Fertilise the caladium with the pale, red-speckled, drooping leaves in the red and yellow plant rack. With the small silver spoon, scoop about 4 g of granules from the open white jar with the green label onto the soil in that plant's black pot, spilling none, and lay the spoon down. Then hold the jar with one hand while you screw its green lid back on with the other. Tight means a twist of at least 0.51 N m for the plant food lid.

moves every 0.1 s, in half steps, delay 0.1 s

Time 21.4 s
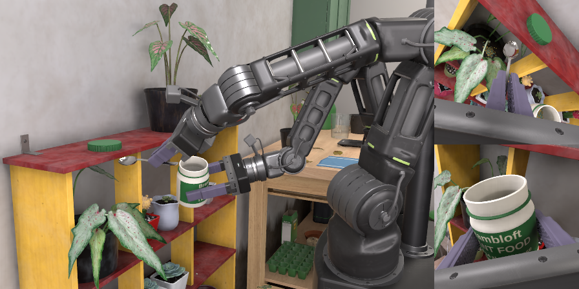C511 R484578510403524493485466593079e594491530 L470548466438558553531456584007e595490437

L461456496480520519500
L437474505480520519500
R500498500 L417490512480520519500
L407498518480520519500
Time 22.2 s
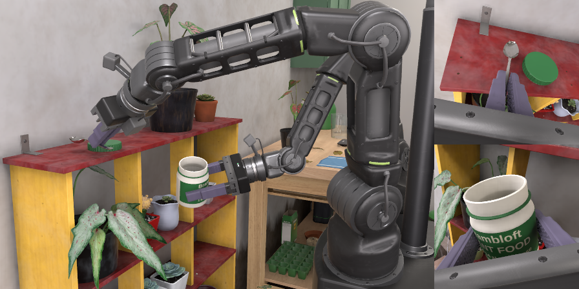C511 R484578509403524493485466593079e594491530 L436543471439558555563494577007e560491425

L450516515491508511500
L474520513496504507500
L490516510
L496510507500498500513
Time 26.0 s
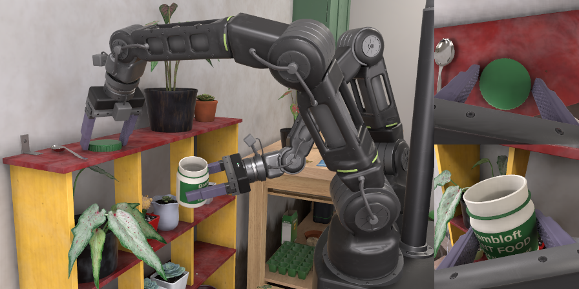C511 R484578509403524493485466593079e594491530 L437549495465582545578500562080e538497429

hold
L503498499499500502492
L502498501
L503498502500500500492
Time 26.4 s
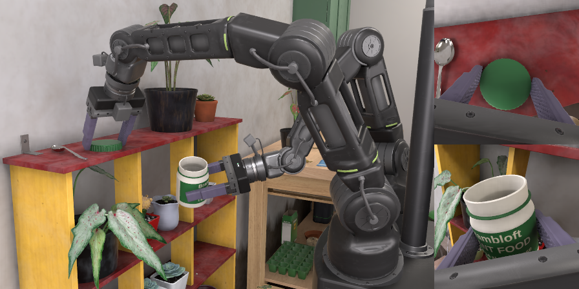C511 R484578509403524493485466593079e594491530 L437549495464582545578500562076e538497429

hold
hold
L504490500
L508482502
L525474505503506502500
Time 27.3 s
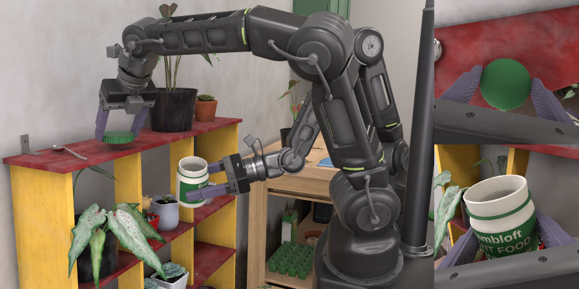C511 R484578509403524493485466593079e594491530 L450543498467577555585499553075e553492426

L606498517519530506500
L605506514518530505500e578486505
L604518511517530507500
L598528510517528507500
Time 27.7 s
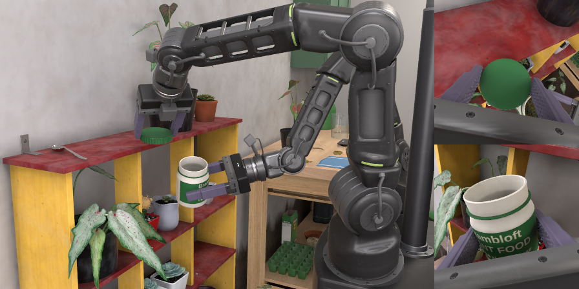C511 R484578509403524493485466593079e594491530 L472544501476567570594499533075e571489427

L591534511515526506500
L567538511511518504500
L540538511508510502500
L517530510502506501500
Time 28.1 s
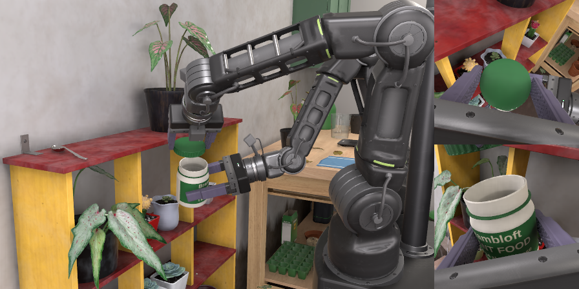C511 R484578509403524493485466593079e594491530 L489552503485558580598501518075e577489426

L505520507
hold
hold
hold
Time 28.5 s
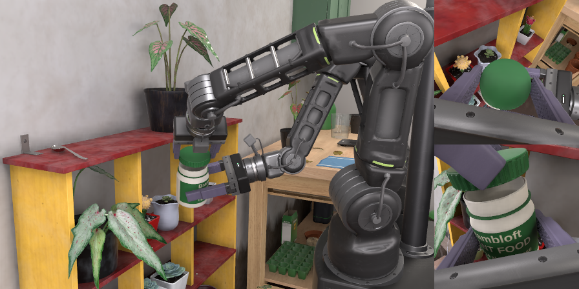C511 R484578509403524493485466593079e594491530 L490556504486558580599501516075e576489426

L502500501
L500506504
L499508506
L500508507
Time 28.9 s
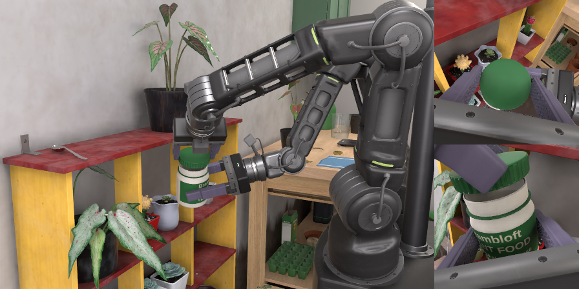C511 R484578509403524493485466593079e594491530 L489557505486558580599501516075e574489426

L501508505
L500508504
L500508504
L502508504
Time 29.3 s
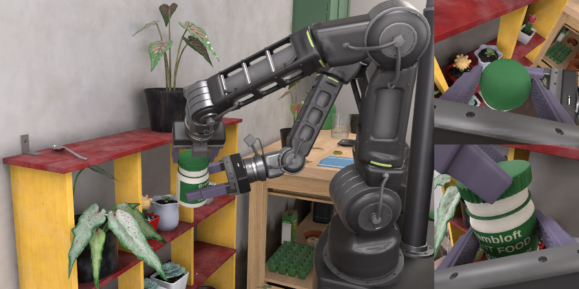C511 R484578510403524493485466593079e594491530 L489560506486558580599500517075e573489425

L502510504
R503496499 L503496499
hold
hold
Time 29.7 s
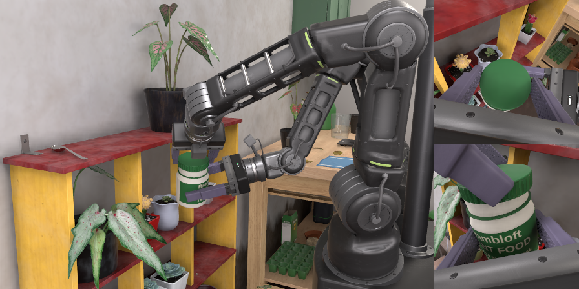C511 R484578509403524493485466593079e593491529 L489560506486558580599501517075e573489425

hold
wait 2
L503494499506500501500
L504490498511500502500
L505494496509500501500
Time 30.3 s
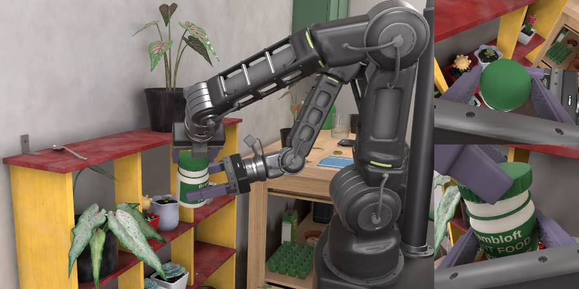C511 R484578509403524493485466593079e593491529 L489559506486555582599501517075e573489425

L504498493506500501500
hold
hold
hold
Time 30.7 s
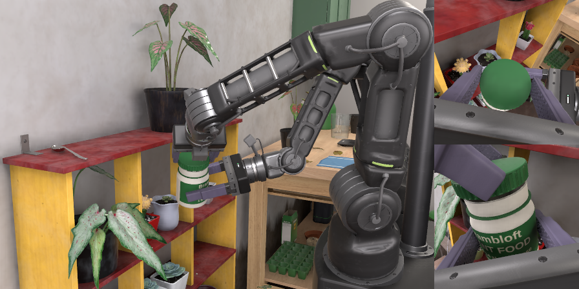C511 R484578509403524493485466593079e593491529 L489559505486552584599501517075e573489425

L503502502
L502504504501500498500
L502506504
L502508504
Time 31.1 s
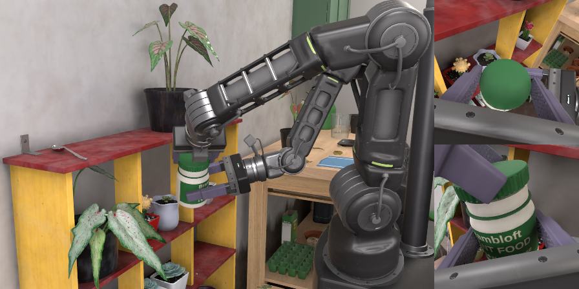C511 R484578509403524493485466593079e593491529 L489560505486552584599500516075e572490425

L502508504
L502506504
L502506504
L502506504
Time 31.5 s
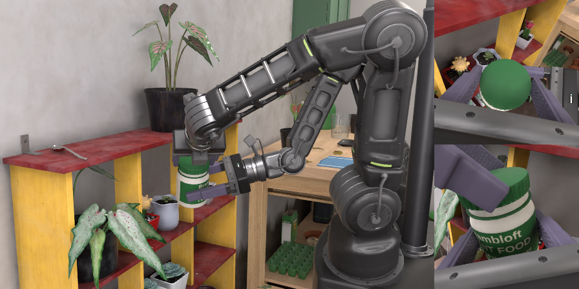C511 R484578509403524493485466593079e593491529 L489562506486552584599500517075e571490425

L502506504
L503506502
R503496499 L503498499
hold
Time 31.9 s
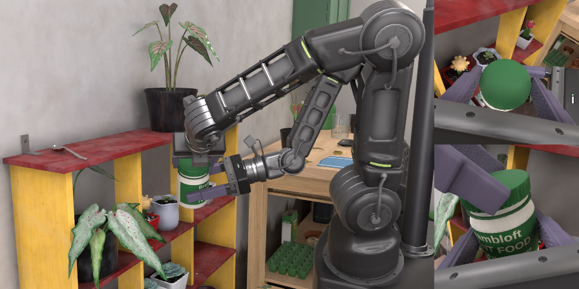C511 R484578509403524493485466593079e593491529 L489562506486552584599500517075e571490425

R503496502 L503498502
hold
hold
hold
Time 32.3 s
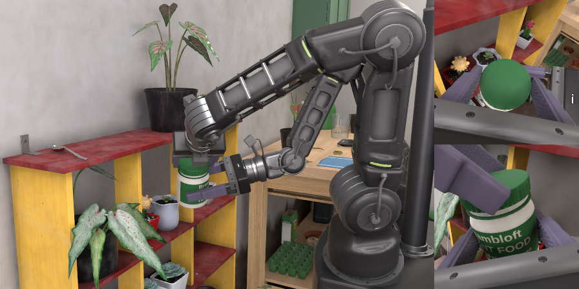C511 R484578510403524493485466593079e593491529 L489562506486552584599500517075e571490425

L503498499500500500513
hold
hold
hold
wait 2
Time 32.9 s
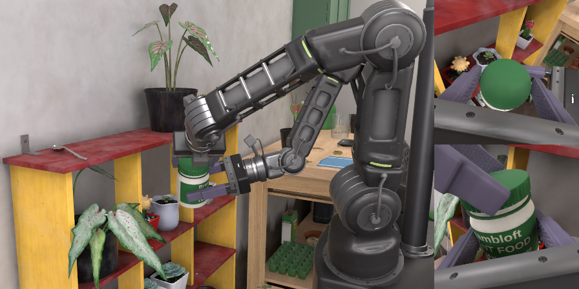C511 R484578510403524493485466593079e593491530 L489562506486552584599500517087e571490425

L503500502497500501500
L503500502485500498500
L503502502473498494500
L504502500468494491500
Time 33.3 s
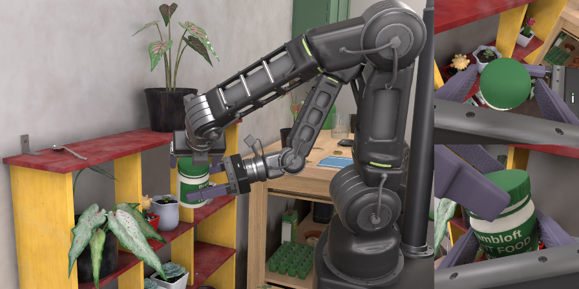C511 R484578510403524493485466593079e593491530 L489562506487558580599499517088e572489425

L503502499467490490500
L503502499469488489500
L503502499470486488500
L503500499473484487500
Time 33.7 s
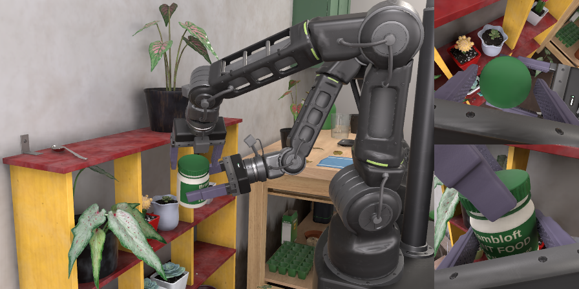C511 R484578510403524493485466593079e593491529 L489563506487577563597496525088e571489428

L502500501476480486500
L503502499478478483500
L503500499480476482500
L502500497484474484500
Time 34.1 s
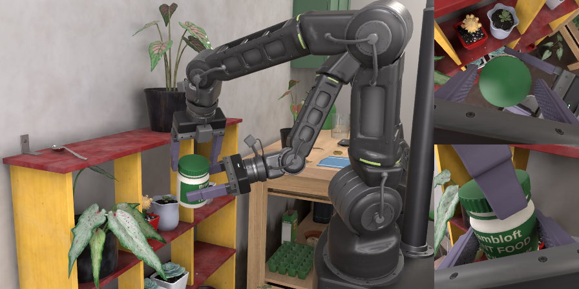C511 R484578510403524493485466593079e593491530 L489564506489588546591491540088e566489429

L504500498487474483500
L504500500489474482500
L503500499492468482500
L503500499498446476500
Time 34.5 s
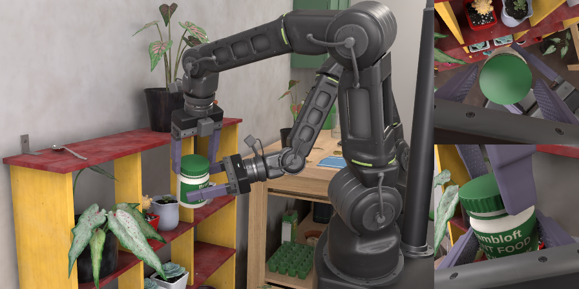C511 R484578510403524493485466593079e593491530 L489564505493593535579484559088e559490429

R503498499 L504498500504424470500
L504498500505416468500
L504498500505414468500
L503498502506412469500
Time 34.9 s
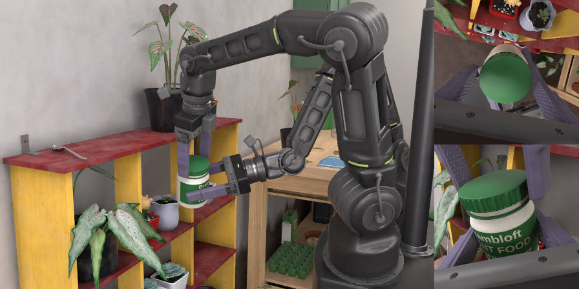C511 R484578510403524493485466593079e593491529 L489564505495594533530470590088e558490429

L502498501505412471500
L503498499504412470500
L503498499505412468500
L502500501506414469500
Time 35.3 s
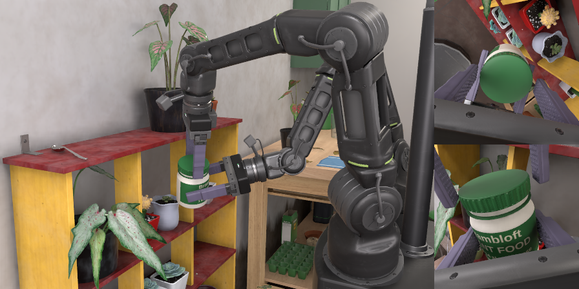C511 R484578510403524493485466593079e593491529 L489564505494594533460467586088e558490429

L502500501506414469500
L504498500506412469500
L504498500504412470500
L503498499504414470500
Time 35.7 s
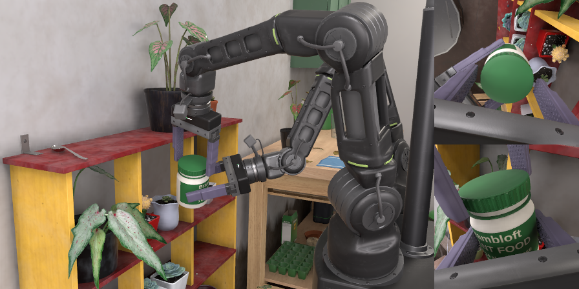C511 R484578510403524493485466593079e593491529 L490564505494594534410481538088e558490429

L502498501505420471500
L502498501504448481500
hold
hold
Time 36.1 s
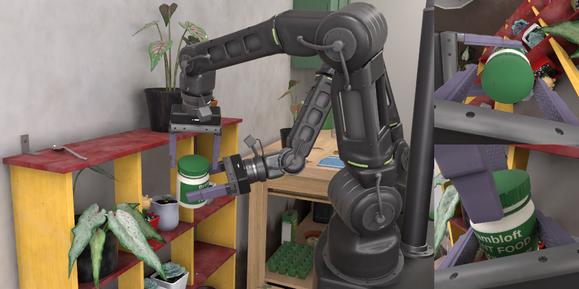C511 R484578510403524493485466593079e593491529 L489564505495594534400497492088e557490429

L504498500499502502492
hold
L503498499500500500500
L503498499500500500492
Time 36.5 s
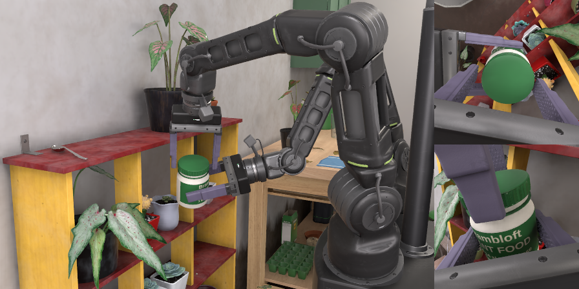C511 R484578510403524493485466593079e593491529 L490564505494594533400497492080e558490429

hold
L504498500500500500492
hold
L503500502500500500492
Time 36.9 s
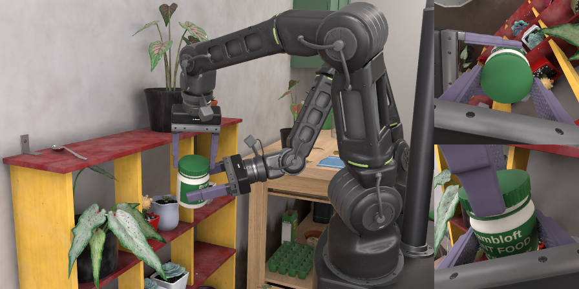C511 R484578510403524493485466593079e593491529 L489564505494594533400497492075e558490429

hold
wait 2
L504498500498532511500
L504498500496564523500
L504500500496580528500
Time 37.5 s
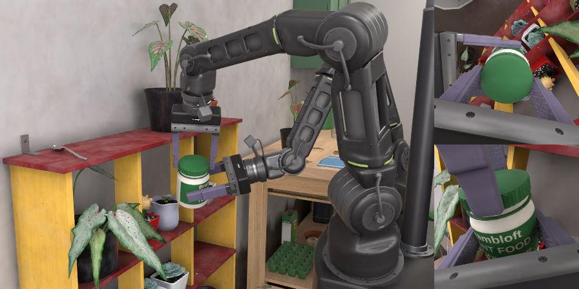C511 R484578510403524493485466593079e593491529 L489564505494594533401491509075e558490429

L503500502495588532500
L502500501495592532500
L502500501495594532500
L502498501495594532500
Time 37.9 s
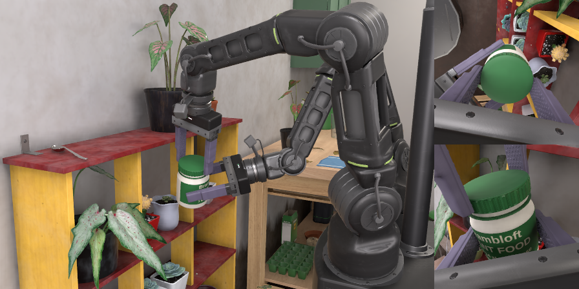C511 R484579510403524494485466593079e593491529 L489564505494594533433472568075e557490428

L503498502496592535500
L503500502496592535500
L503500502497594533500
L503498502495594532500
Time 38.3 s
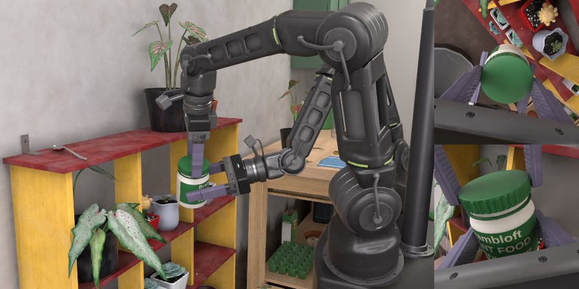C511 R484578510403524494485465593079e593491529 L489564505494594533502467594075e557490428

L503498502497592533500
L503498502497592533500
L502498504497594533500
L502498504495594532500
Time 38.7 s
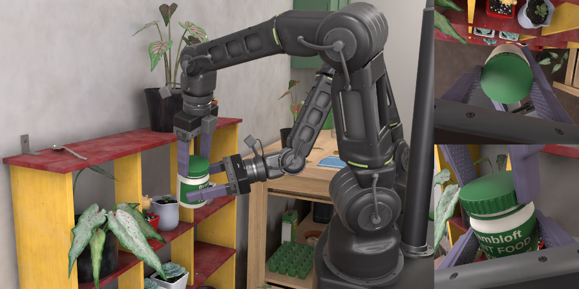C511 R484578510403524494485465593079e593491529 L489564505494594533569481569075e557490428

L502498504495594532500
L505498503497594533500
L505498503498592531500
L505498503496592530500
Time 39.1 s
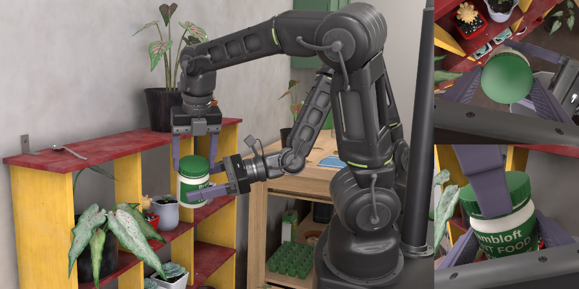C511 R484578510403524494485466593079e593491529 L489565505493594533600505506075e558490428

L505498503495594532500
L505498503495594532500
L505498503495592532500
L505500503495586529500
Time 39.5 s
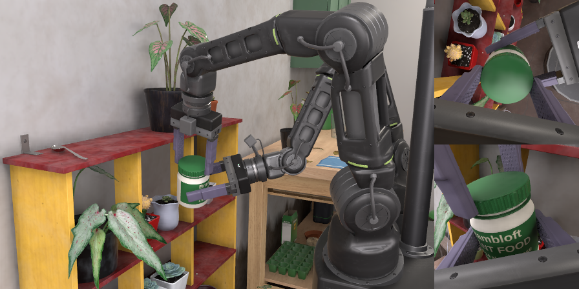C511 R484578510403524493485467593079e593491530 L489565505494594533576526441075e558490428

L505500503495576525500
L506498501495562520500
L506498501497548517500
L506500501498538512500
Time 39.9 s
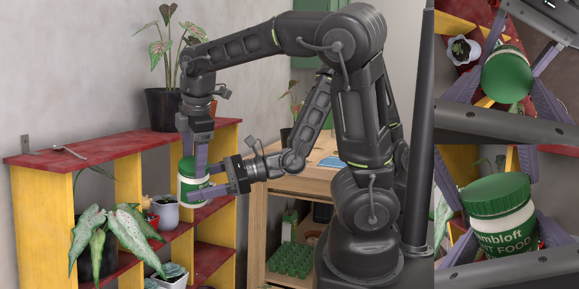C511 R484578510403524494486467593079e593491529 L489565506494594534531534411075e558490428

L504500500498530508500
L504500500497518505500
L504498500498510503500
hold
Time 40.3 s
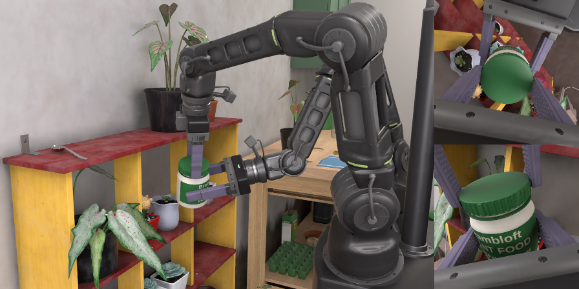C511 R484578510403523495488467593079e593491528 L489565506494594534516534407075e557490428

hold
L504500500499506502517
hold
hold
hold
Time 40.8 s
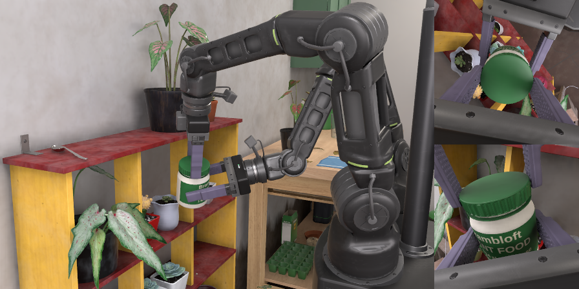C511 R484578509403524494486466593079e593491529 L490565506494594534514534407081e557490428

hold
hold
L503496499500500500500
L502488497500498500500
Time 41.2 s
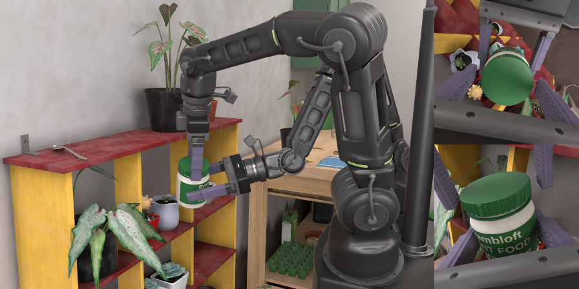C511 R484578510403524493485466593079e593491529 L490565506494594534513534407092e557490428

L502476492500496500500
L504464481500496500500
L501456470501496503500
L492462449498496508500
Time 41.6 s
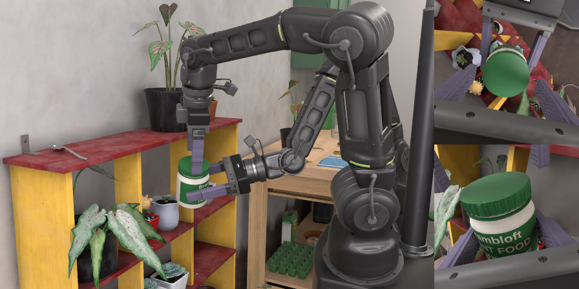C511 R484578510403524493485466593079e593491529 L489558502492594534516535408092e562490427

R502496501 L484474431496496511500
R502488501497504501500 L480484419495496513500
R499476502493508500500 L475488414494494515500
R496456500487512499500 L475490412493494517500
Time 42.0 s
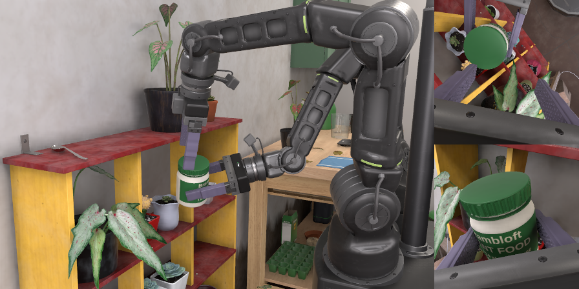C511 R484576510403524495488468594079e595490530 L484553484482594530516533407092e572489426

R493436500480518498500 L475492412493494517500
R490424501478522499500 L475490412495492518500
R486418501477524500500 L476490413493492517500e539502504
R478412501480526502500 L477488415493494517500e531502506
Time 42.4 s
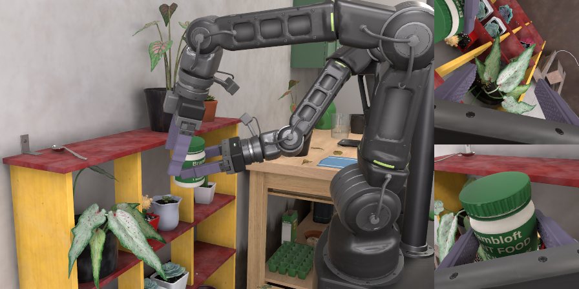C511 R481561510404526507503484599079e604488534 L478552464469592525516531406092e582490426

R474408501482524503500 L479490421494494515500e524502502
R471408502485524503500 L484494440496496511500e516502500
R465414505485524503500 L490496465496498507500
R451434513489520503500 L496496484498498503500
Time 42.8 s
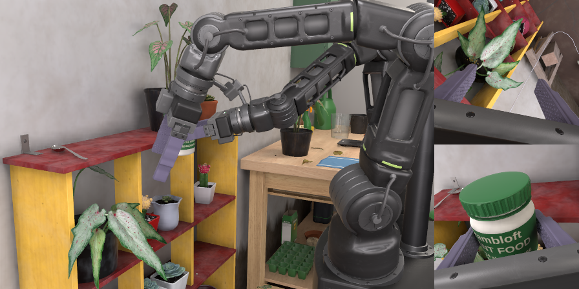C511 R473541510406526522522497598079e605488531 L475550451460589521516529406092e585490426

R435458525495516501500e462510462
R422480536497514501500e448518458
R413496543499510502500e436524463
R410502545499508502500
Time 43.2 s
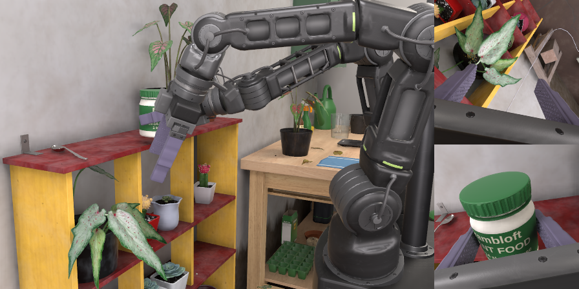C511 R456536517409527531532500595079e594491523 L474550450460589521517529406092e586490426

R410502545501508503500
R415504544501510503500
R425506538500508500500
R447510527500504500500
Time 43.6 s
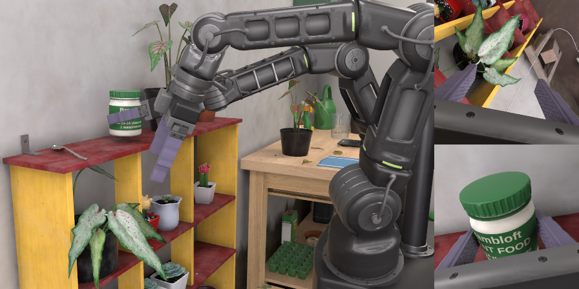C511 R437538525411527537539500592079e578500519 L474550450460589520517529406092e586490426

R470514520501502503500
R489514507
R501510503
hold
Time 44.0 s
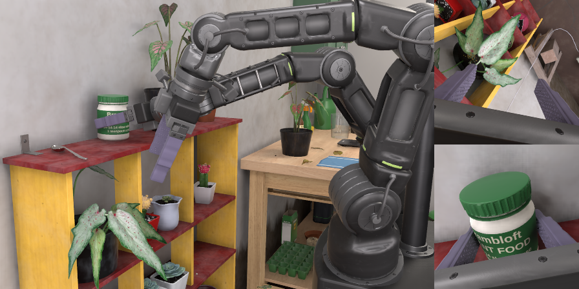C511 R432541527411526538540500592079e573503518 L474550450460589520517529406092e586490426

hold
hold
hold
hold
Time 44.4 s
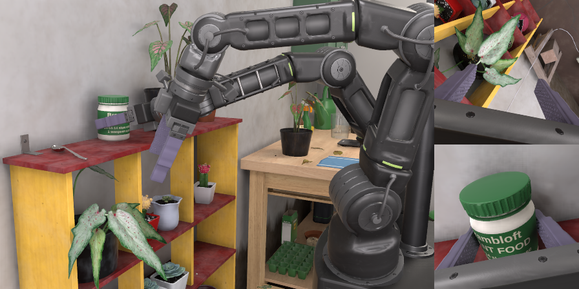C511 R432541527411526538539500592079e573503518 L474550450460589521517529406092e586490426

R503498502
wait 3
R503496502500500500519
R502498501
hold
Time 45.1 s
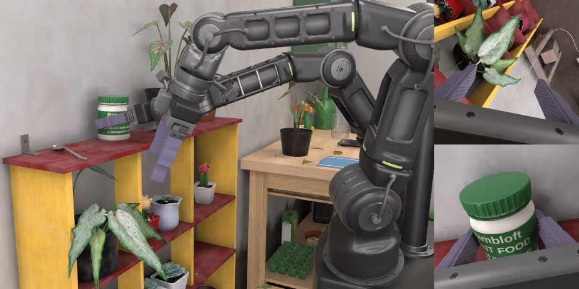C511 R432541528411526538540500592079e573503518 L474550450460589521517529406092e586490426

hold
hold
R504498500
hold
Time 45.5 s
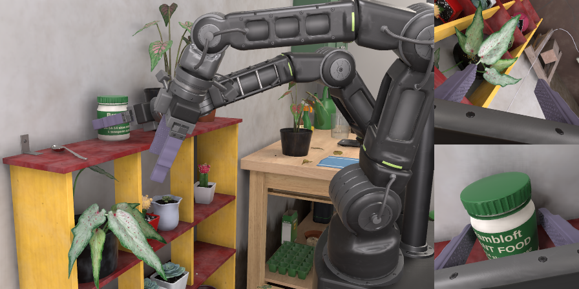C511 R432541527411526538540500592098e573503518 L474550450460589521517529406092e586490426

R510496499
R517494494
R535490488
R552486481
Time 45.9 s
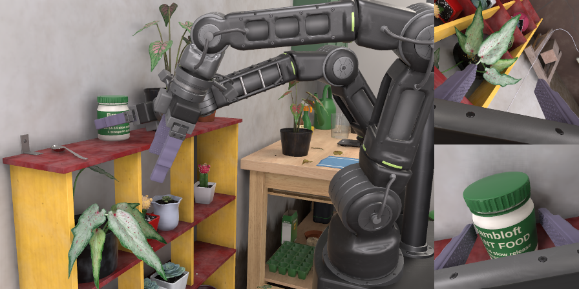C511 R436540526411526538539500592098e577501518 L474550450460589521517529406092e586490426

R565480475
R570478471
R570478471
R567480472
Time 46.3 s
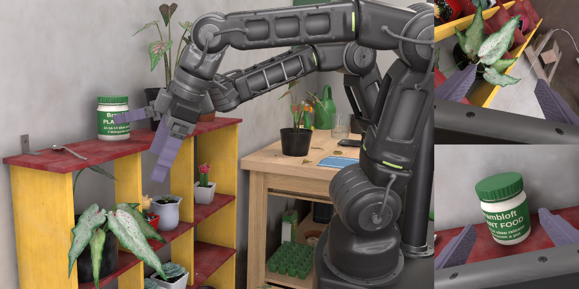C511 R450536520411526538539500592098e588494519 L474550450460589521517529406092e586490426

R554484478
R537488487
R520494493
hold
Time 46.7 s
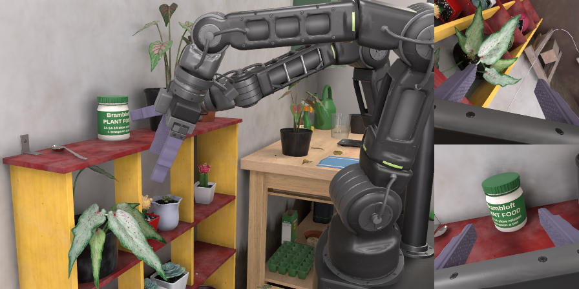C511 R458533516411526538539500592098e594492521 L474550450460589521517529406092e586490426

hold
hold
hold
R503498502
